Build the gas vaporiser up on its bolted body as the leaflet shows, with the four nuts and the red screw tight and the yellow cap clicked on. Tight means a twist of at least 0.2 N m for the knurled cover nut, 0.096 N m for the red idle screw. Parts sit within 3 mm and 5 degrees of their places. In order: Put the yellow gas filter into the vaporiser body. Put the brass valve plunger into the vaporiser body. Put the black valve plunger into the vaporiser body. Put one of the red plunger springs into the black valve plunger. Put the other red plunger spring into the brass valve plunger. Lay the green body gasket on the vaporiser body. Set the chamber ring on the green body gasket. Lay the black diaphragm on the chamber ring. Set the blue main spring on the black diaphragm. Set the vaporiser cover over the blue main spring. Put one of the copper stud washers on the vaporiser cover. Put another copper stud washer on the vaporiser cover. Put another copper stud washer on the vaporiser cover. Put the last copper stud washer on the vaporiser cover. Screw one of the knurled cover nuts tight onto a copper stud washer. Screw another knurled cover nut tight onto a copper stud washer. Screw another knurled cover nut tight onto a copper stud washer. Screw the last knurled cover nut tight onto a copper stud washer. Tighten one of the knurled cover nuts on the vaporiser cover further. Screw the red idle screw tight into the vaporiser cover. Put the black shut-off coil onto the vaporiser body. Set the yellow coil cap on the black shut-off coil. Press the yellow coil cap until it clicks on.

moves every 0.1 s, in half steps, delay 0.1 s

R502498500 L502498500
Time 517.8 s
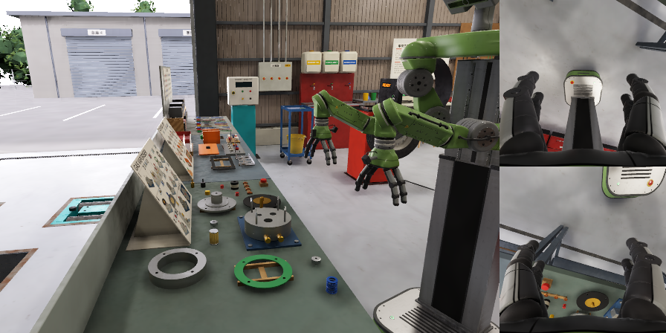C516 R579597614500600500551500414126t518426647i518574647m482574647r482426647e650562604 L604597502500600500449500586126t518574647i518426647m482426647r482574647e679552511

R504494499 L502494500
R504484499e500486500 L502484500e500484500
R504468499e500470500 L504468499e500470500
R502452500e498456500 L504454499e500458500
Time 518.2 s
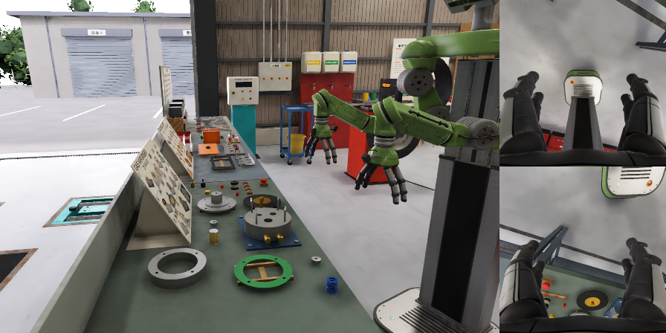C516 R579595614500600500551500414126t518426647i518574647m482574647r482426647e651561604 L604594502500600500449500586126t518574647i518426647m482426647r482574647e679551511

R502442500e498454500 L504444499e498450498
R502444500e500454500 L504444499e498448498
R504448499e500456500 L502448500e498450500
R504450499e500456500 L504454499e498454500
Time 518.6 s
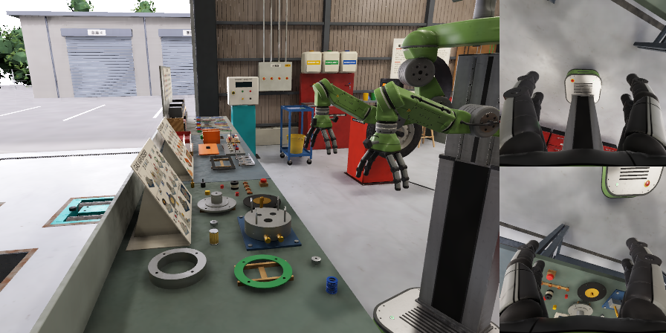C516 R579584614499600500551500414126t518426647i518574647m482574647r482426647e650551604 L604583502500600500449500586126t518574647i518426647m482426647r482574647e679541511

R504450499e500454500 L502452500e500452500
R504452499e498454500 L504454499e500454500
R504452499e498454500 L504452499e500454500
R502452500e498454500 L504454499e500454500
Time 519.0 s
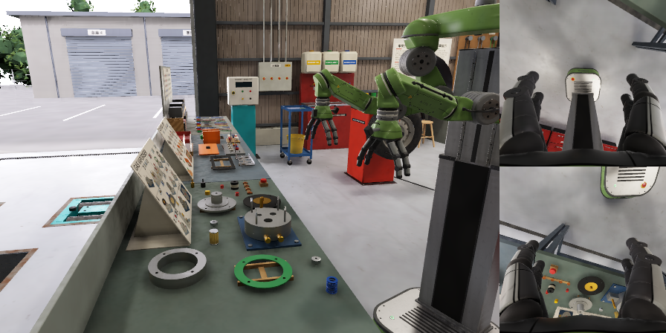C516 R579574614500600500551500414126t518426647i518574647m482574647r482426647e651541604 L604574502500600500449500586126t518574647i518426647m482426647r482574647e679531511

R502460500e498458500 L502460500e500458500
R504474499e500474500 L502476500e500472500
Re502488500
hold
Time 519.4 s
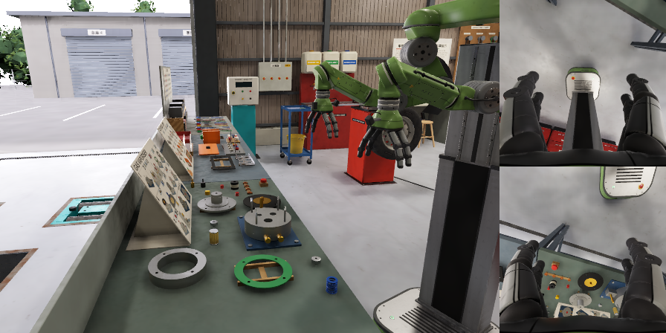C516 R579568614500600500551500414126t518426647i518574647m482574647r482426647e650533604 L604567502500600500449500586126t518574647i518426647m482426647r482574647e679523511

hold
hold
L517508470500498500500
L530518437500494500500
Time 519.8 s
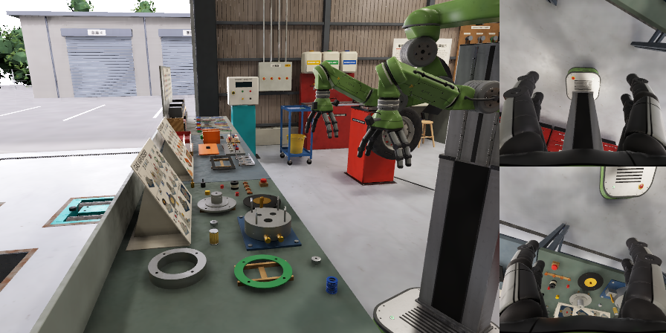C516 R579568614500600500551500414126t518426647i518574647m482574647r482426647e651532604 L604567501500600500449500586126t518574647i518426647m482426647r482574647e679523511

L538526413500492502500e523526473
L540528406500492502500e521532471
L544532402500492500500
R502498500 L544532402500492500500
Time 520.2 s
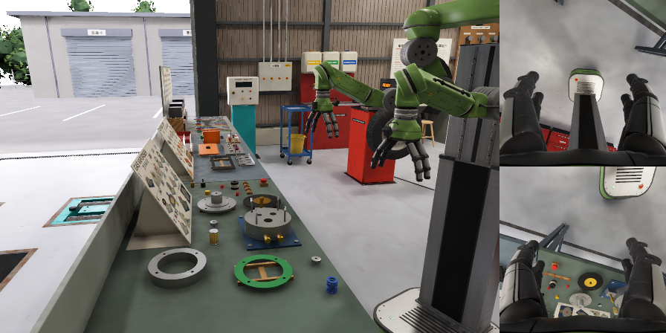C516 R579567614500600500551500414126t518426647i518574647m482574647r482426647e650533604 L613574481499600501444499583126t518574647i518426647m482426647r482574647e684529505

L542532404498492500500
L542532406498492500500
L541530408498494500500
L539528411498494500500
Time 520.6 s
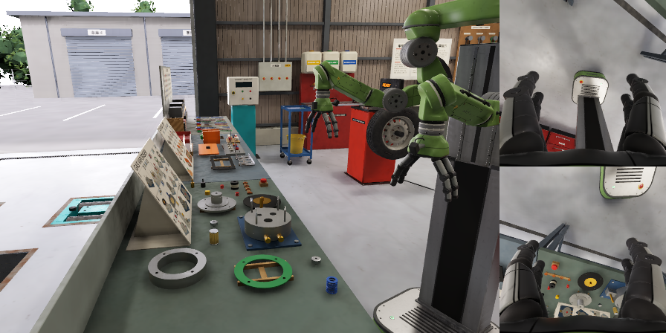C516 R579568614500600500551500414126t518426647i518574647m482574647r482426647e650533604 L620580464499600501440499580126t518574647i518426647m482426647r482574647e687531500

L532522426498494498500
L524516446
L513508471500498500500
L506502491
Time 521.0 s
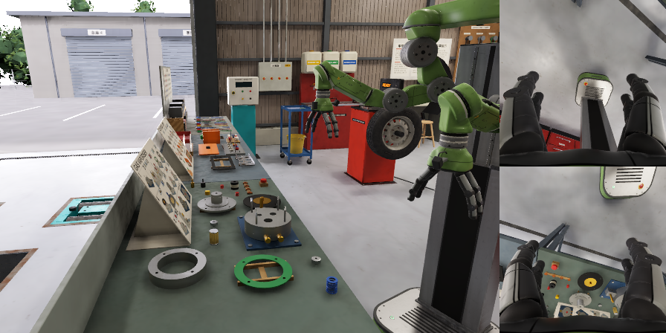C516 R579567614500600500551500414126t518426647i518574647m482574647r482426647e650533604 L626585450500600500438500578126t518574647i518426647m482426647r482574647e688532495

hold
hold
hold
hold
